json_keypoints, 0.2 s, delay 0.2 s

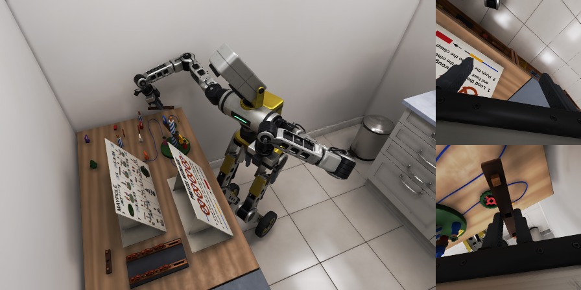R 183 -559 132, -34 18 -92, -67 -74 10, 19. L 300 260 315, 0 0 -100, 0 100 0, 110. Base. Camera 891 604 1147, -50 -48 -72, -69 72 -1
{"right": {"points": [223.0, -579.7, 243.5, 195.8, -544.0, 130.5, 169.4, -573.0, 134.5]}, "left": {"points": [299.5, 259.9, 434.5, 299.4, 324.9, 314.5, 299.6, 194.9, 314.6]}, "base": [0.0, 0.0, 0.000]}

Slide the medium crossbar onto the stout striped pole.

{"right": {"points": [245.2, -529.1, 303.1, 223.3, -490.6, 191.1, 205.8, -500.6, 192.9]}, "left": {"points": [299.2, 260.1, 434.3, 299.2, 325.0, 314.3, 299.4, 195.0, 314.4]}}
